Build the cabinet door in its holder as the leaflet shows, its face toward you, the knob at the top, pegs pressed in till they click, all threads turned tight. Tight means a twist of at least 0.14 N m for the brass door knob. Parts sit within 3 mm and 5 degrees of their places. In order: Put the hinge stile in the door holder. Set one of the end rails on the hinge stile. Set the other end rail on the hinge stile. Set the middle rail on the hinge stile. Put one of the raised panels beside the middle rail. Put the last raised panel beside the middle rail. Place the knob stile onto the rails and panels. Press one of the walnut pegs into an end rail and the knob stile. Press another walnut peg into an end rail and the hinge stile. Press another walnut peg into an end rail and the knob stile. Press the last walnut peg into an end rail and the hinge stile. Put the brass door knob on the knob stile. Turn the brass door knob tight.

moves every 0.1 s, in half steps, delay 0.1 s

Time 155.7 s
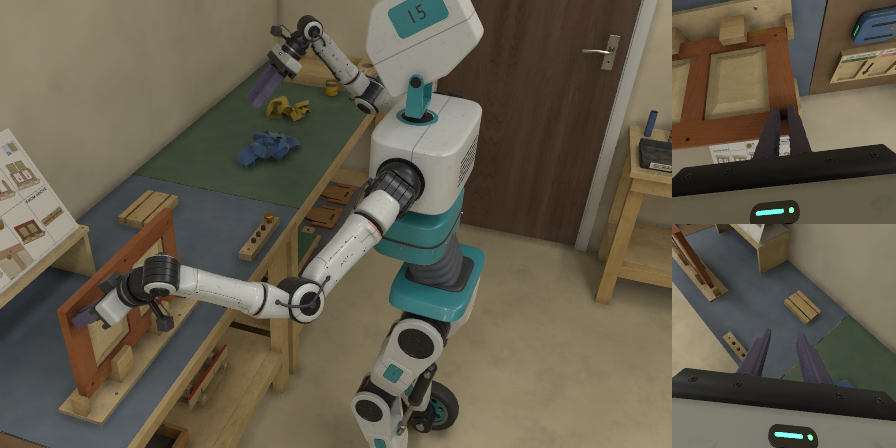C534 R443706708438574475462499592044e531714738 L376735506427563526467501406013e485728515

hold
hold
hold
hold
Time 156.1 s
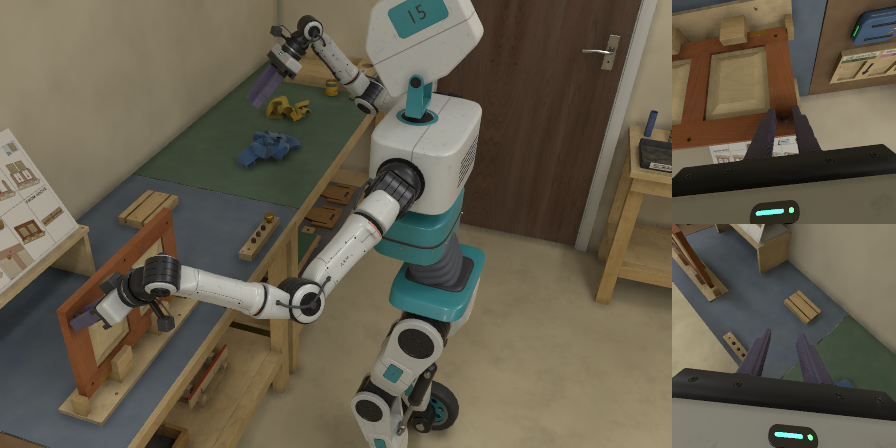C534 R443706708438574475462499592044e531714738 L376735506427563526467501406028e485728515

hold
hold
L511490495
L525478491
L543468491498506498500
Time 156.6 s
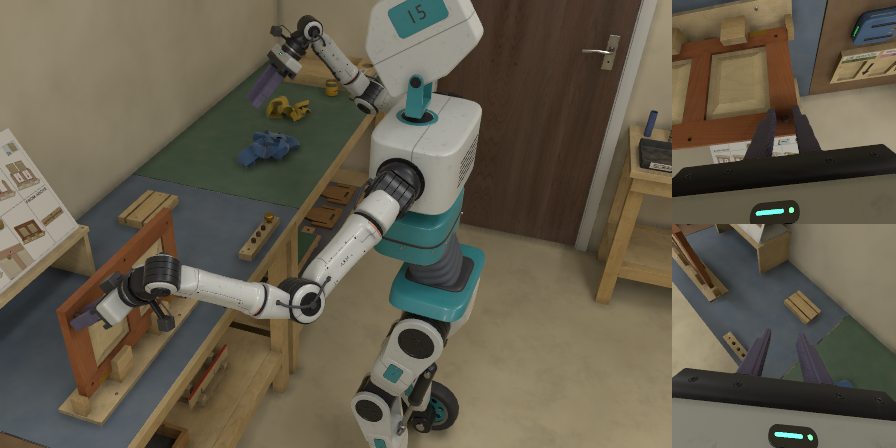C534 R443706708438574475462499592044e531714738 L377734505427563526467501406028e486728515

L554468500497514496500
L558492533493526491500e509502495
L556522569491536489500
L542542590493536489500
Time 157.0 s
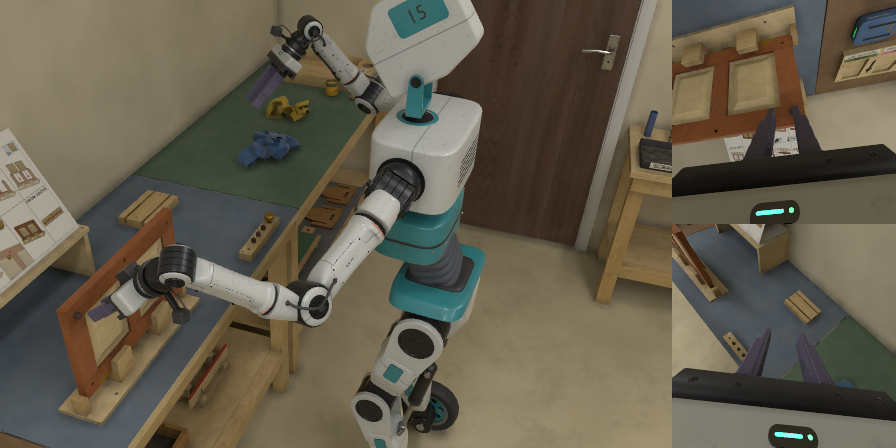C534 R443706708438574475462499592044e531714738 L388729507432567531457499410028e489728512

L531550596495532491500
L531550598497528492500
L537544599497528494500
L539538599497526496500e505538523
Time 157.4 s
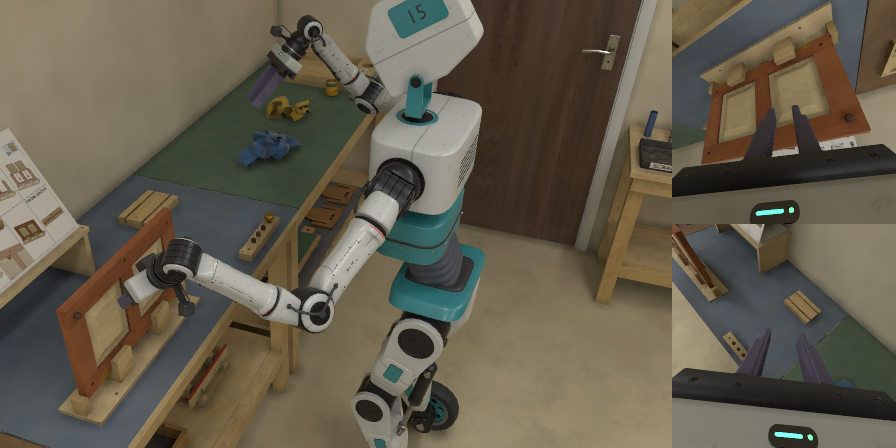C534 R443706708438574475462499592044e531714738 L397740530447573544435498424028e491737516

L539538599497526496500e510530513
L537538599498526496500e516520504
L535536599498524496500
L535534599498524496500
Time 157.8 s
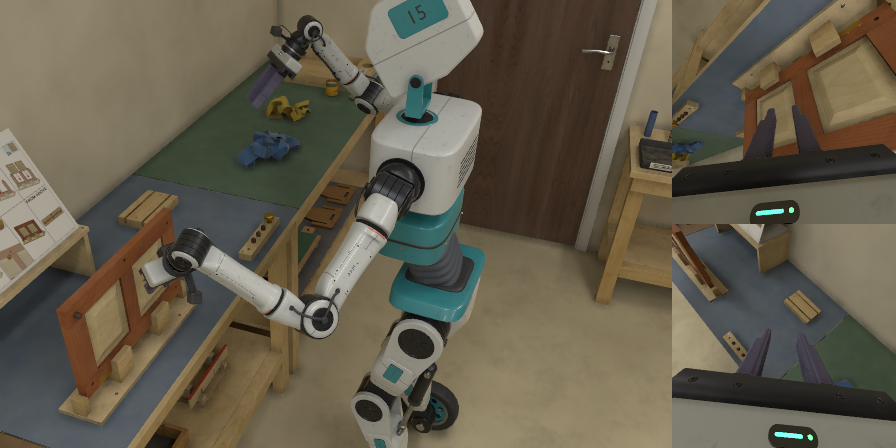C534 R443706708438574475462499592044e531714738 L405747549457575550423498436028e493742518

L534534601500524496500
L534532601500524496500
L532530601500524498500
L530530600500524498500e488520533
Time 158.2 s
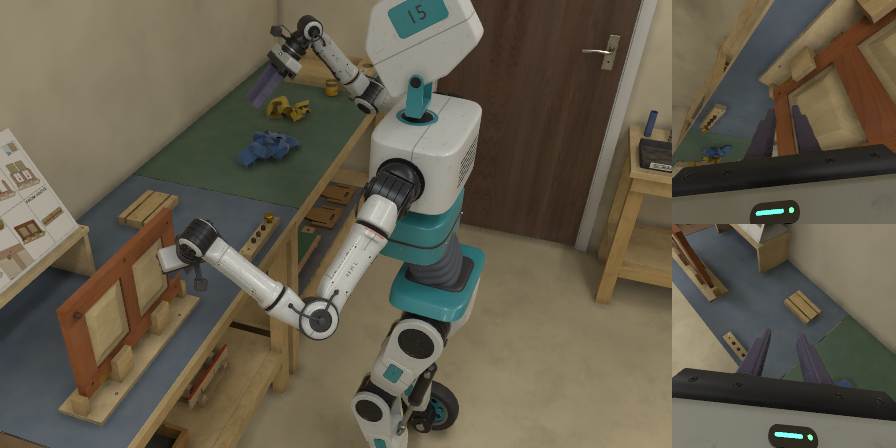C534 R443706708438574475462499592044e531714738 L412754572469577556413500451028e493746523

L532530601500524498500e485520539
L532528601500526498500e485518539
L532528601500526500500e483516540
L531528598500524500500e483516544
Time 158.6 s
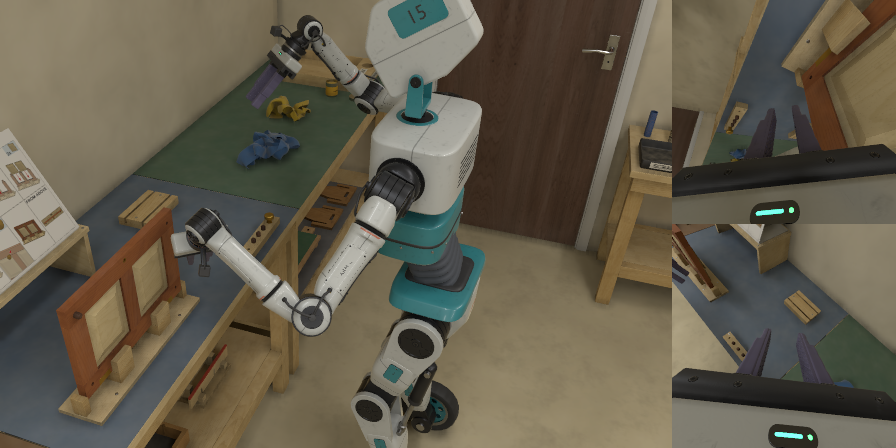C534 R443706708438574475462499592044e531714738 L419761594481578560405501468028e490750530

L530528600502524498500e482516548
L532526601502526498500e482514552
L535526599502528500500
L543522596502528500500
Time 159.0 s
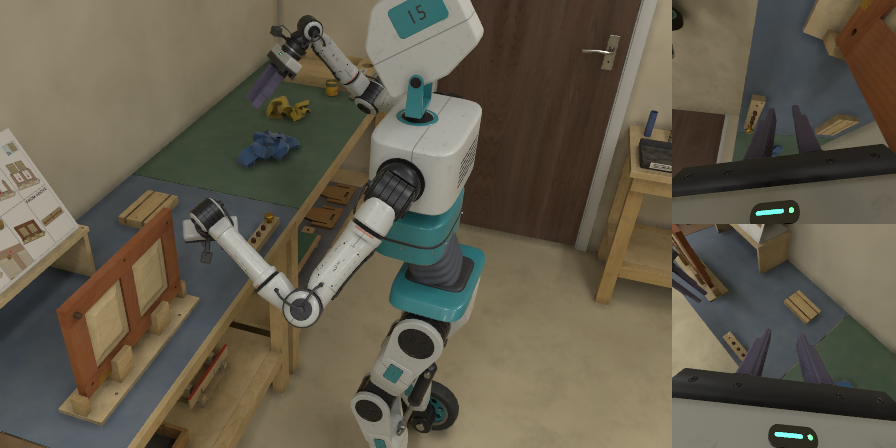C534 R443706708438574475462499592044e531714738 L426767617493578563401502487028e486754541

L549518593502530500500
L550520589502532500500
L547526582504532500500
L536532567504530502500
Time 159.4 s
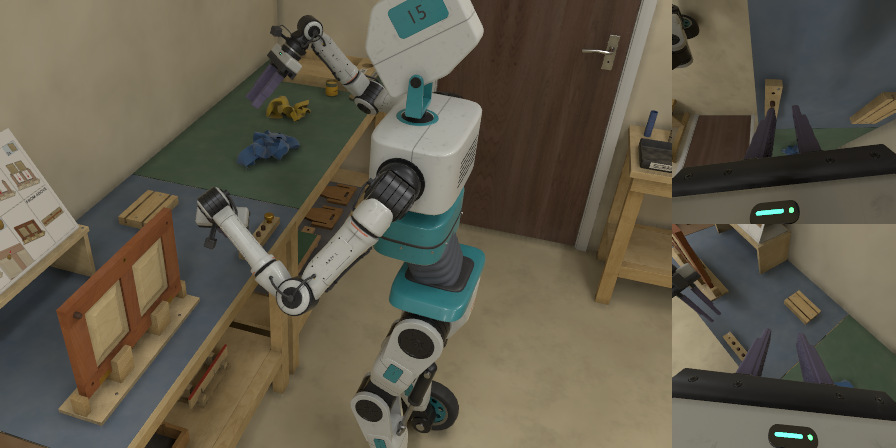C534 R443706708438574475462499592044e531714738 L438773640510577563401502514028e482756555

L524534551504526502500
L514530534504518500500
L510526517502512500500
L503514506
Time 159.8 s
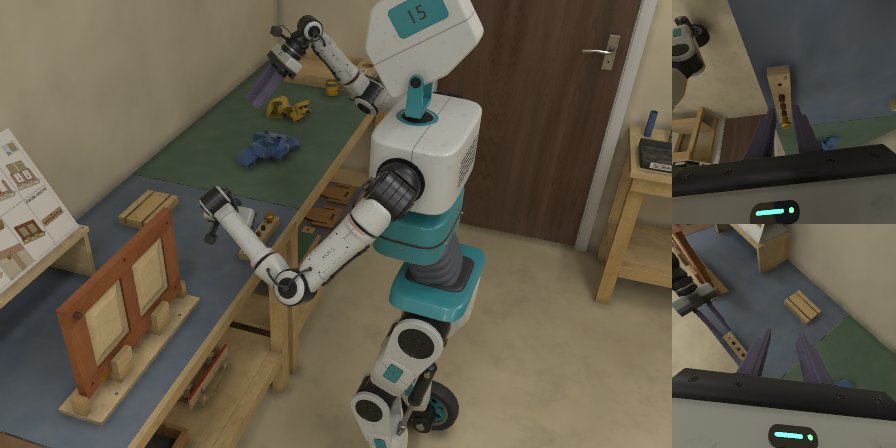C534 R443706708438574475462499592044e531714738 L443779650520576562405500530028e481756561

L500504502500502500500
Le503504506
hold
hold
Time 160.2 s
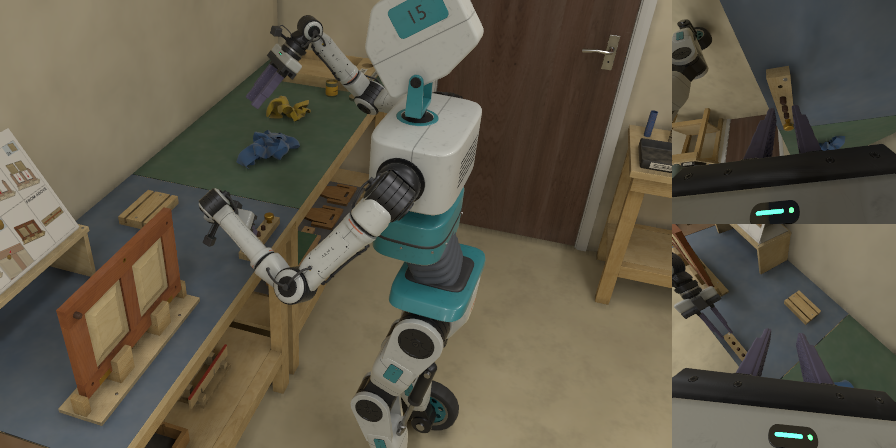C534 R443706708438574475462499592044e531714738 L443781650522575562406500533028e482756562

L503508506
L507518513
L508526521
L509530525
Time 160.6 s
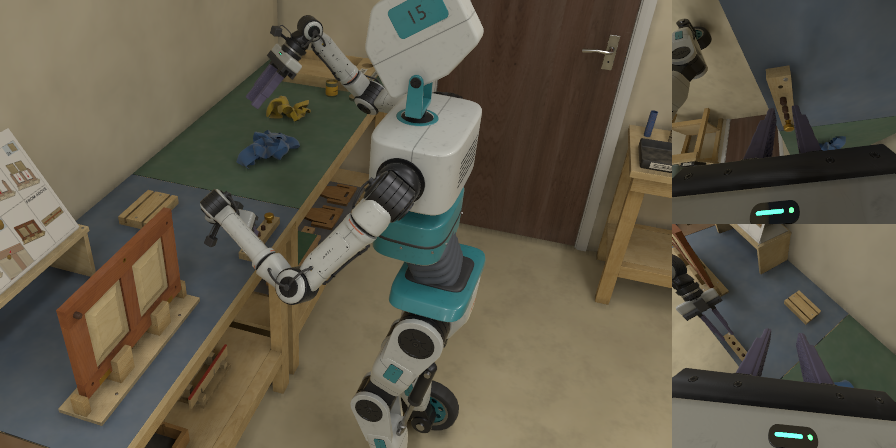C534 R443706708438574475462499592044e531714738 L444783652522576562406500533028e482757563

L509530525
L508526521
L506520515
L505514511
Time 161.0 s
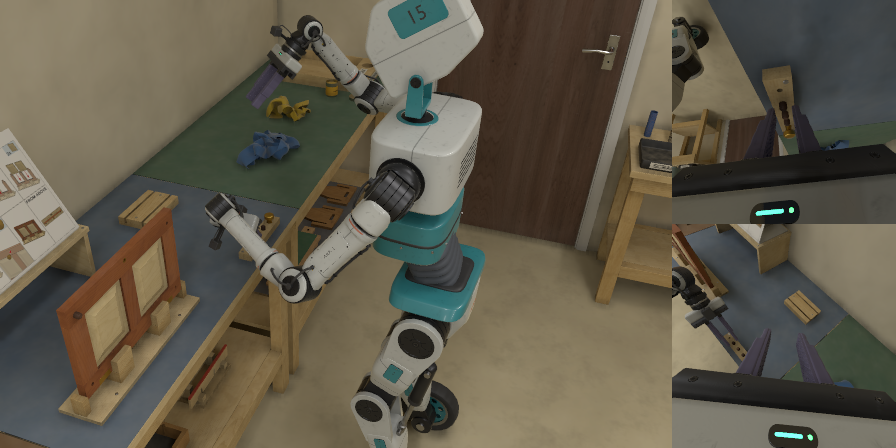C534 R443706708438574475462499592044e531714738 L446789657522576562406500533028e484759566

L501506506502500502500
hold
hold
hold
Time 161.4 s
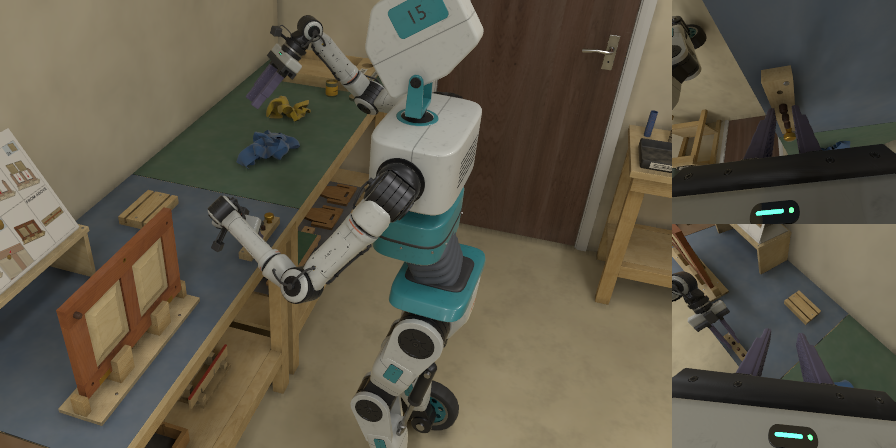C534 R443706708438574475462499592044e531714738 L446791659521575562406499533028e485759566

hold
L500500500500500500472
hold
hold
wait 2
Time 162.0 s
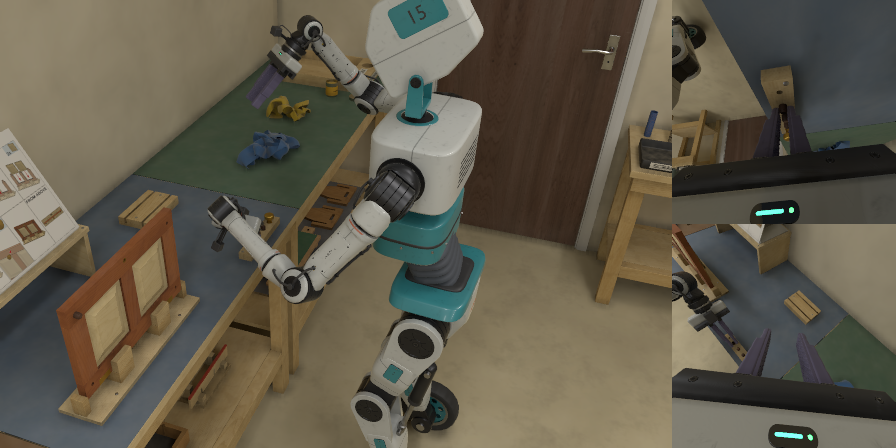C534 R443706708438574475462499592044e531714738 L446791659521575562406499533013e485759566

hold
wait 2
L500482500
L498464498500500502500
L495450489503504512500
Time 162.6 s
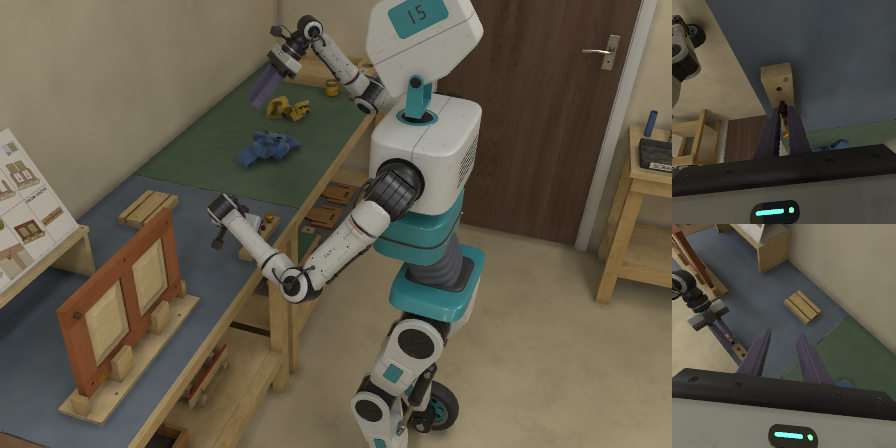C534 R443706708438574475462499592044e531714738 L446788659521575562406499533012e484759566

L491444475509510523500
L482450446512516534500
L473462420511518542500e517500423
L471474406509516543500e526498415
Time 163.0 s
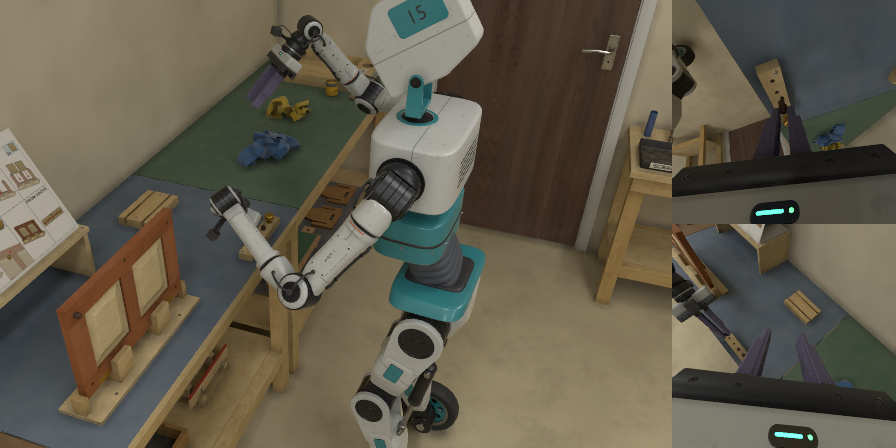C534 R443706708438574475462500592044e531714738 L443777650510575566411477540012e484758559

L470484400505516539500e531492411
L468492395502514536500e535486413
L468496395500514536500e538484416
L470498396498512536500e542482420
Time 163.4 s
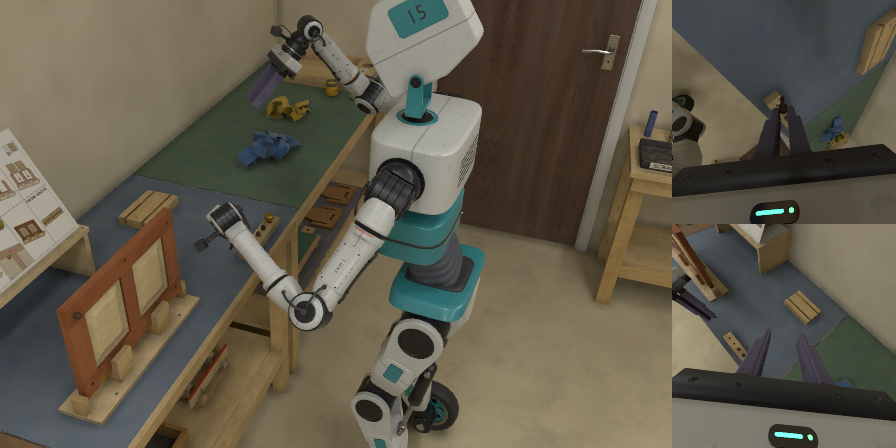C534 R443706708438574475462500592044e531714738 L436774627495573568428450548012e491756539

L468502395496512534500e545480429
L468504395494512534500e546478437
L468504394494510534500e547480445
L468506394492510533500e546482453
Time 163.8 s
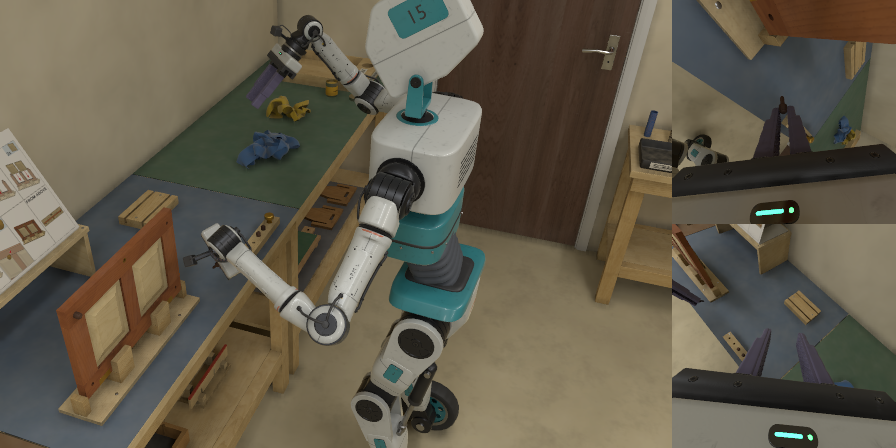C534 R443706708438574475462500592044e531714738 L429774604482572567448435555012e500752523

L466506393490510531500e541484463
L466508395488510531500e538488470
L468508395486510531500e535490478
L466508393484510530500e530492483
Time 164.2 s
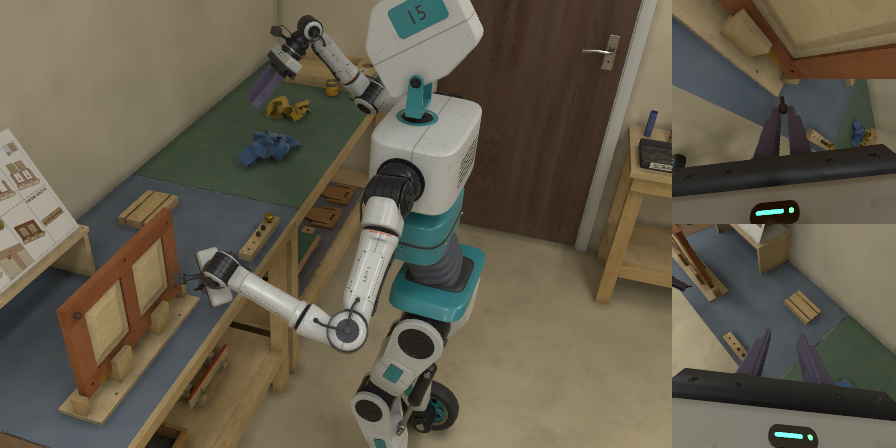C534 R443706708438574475462500592044e531714738 L422776580469571564469429564012e510749514

L466510393484510530500
L466510393482510530500
L464510395480510530500
L462510395478508530500
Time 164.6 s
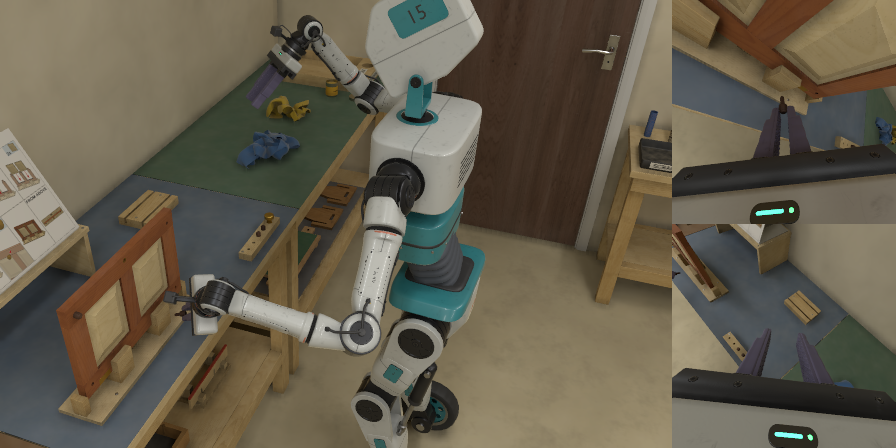C534 R443706708438574475462499592044e532714738 L414777556458569558491433573012e516747511

L462510395476508529500
L460510395475510527500
L458510394473510527500
L456510394468508528500e484494498
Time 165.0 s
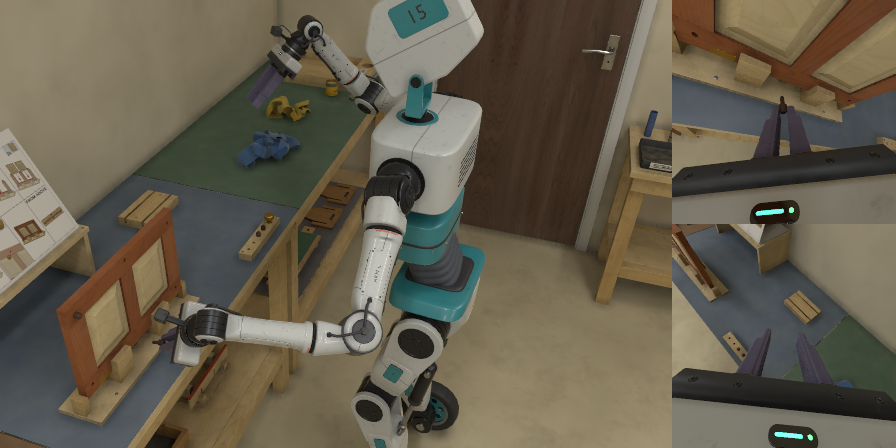C534 R443706708438574475462499592044e532714738 L406780533447568550510447584013e516745509

L452512398466508528500
L445512405462510528500
L442510414461510526500
L445510437463508522500
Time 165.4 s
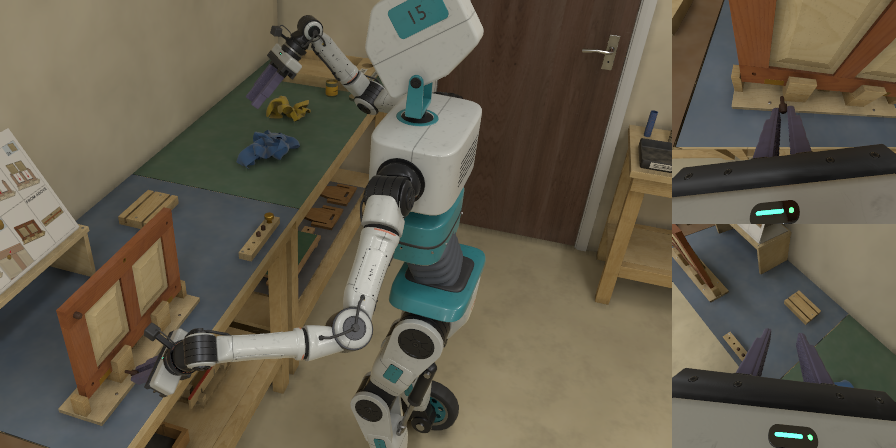C534 R443706708438574475462499592044e531714738 L395782511436567537526474593013e511742509

L450508462468506516500
L458506483474504513500
L468504496483504508500
L484502502491502505500
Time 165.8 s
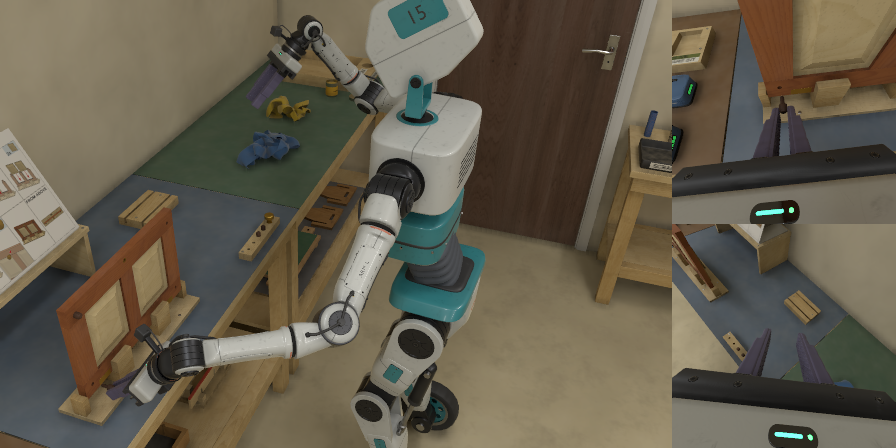C534 R443706708438574475462499592044e531714738 L384784503429566525533499594013e503740510

L494500501
hold
hold
hold
L498500502
